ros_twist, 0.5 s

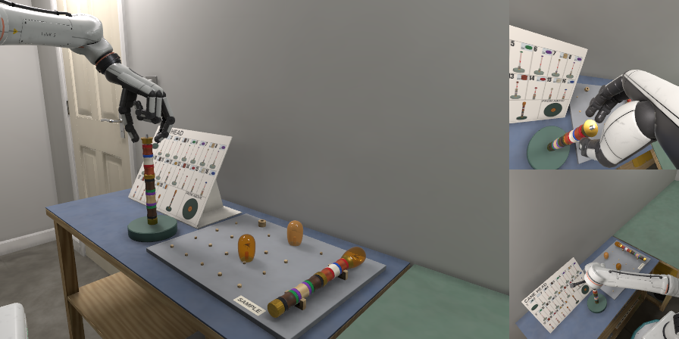R 519 284 287, -2 -2 -100, 90 -44 -1, 40, tips 21 36 176, 34 97 178, 9 98 178, -14 57 91, -31 57 81. Base. Camera 220 -689 429, 54 80 -24, 83 -56 0

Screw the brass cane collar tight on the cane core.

twist: {linear: {x: -0.001, y: -0.001, z: -0.002}, angular: {x: 0.02, y: 0.02, z: 1.52}}
gripper: {position: 0.041}
thumb: {thumb_x: 0.000, thumb_y: 0.000, thumb_z: 0.000}
index: {index_x: 0.000, index_y: 0.000, index_z: 0.000}
middle: {middle_x: 0.000, middle_y: 0.000, middle_z: 0.000}
ring: {ring_x: 0.000, ring_y: 0.000, ring_z: 0.002}
little: {little_x: 0.002, little_y: -0.003, little_z: 0.005}
cmd_vel: {linear: {x: 0.000, y: 0.000}, angular: {z: 0.000}}
